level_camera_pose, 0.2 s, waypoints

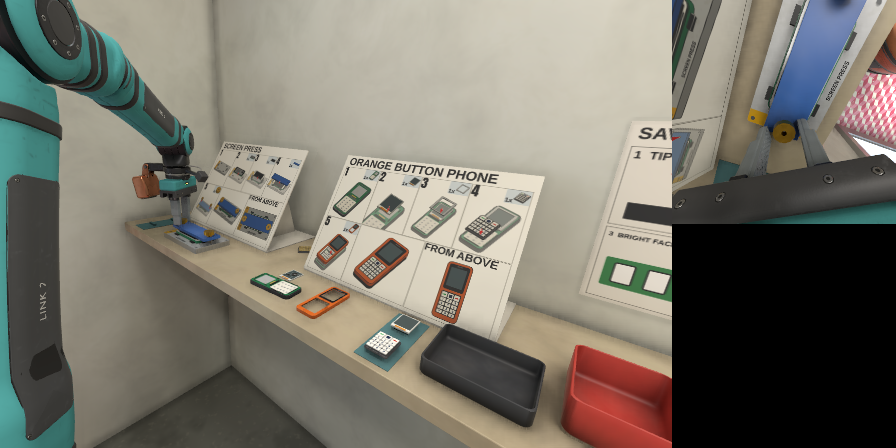R -443 270 885, 0 100 0, -9 0 -100, 36. Camera 319, 2 28 96, 100 -5 0
R389568471500600500491500400036

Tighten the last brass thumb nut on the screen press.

R390568471500600500434500425021
